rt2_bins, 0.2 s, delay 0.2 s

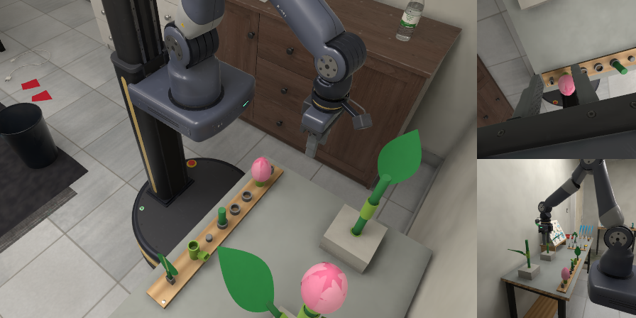R 469 -51 280, 1 0 -100, 0 -100 0, 40. Base. Camera 641 -575 850, -38 52 -77, 79 61 2

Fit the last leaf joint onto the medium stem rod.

0 114 99 108 128 128 128 156 128 128 128
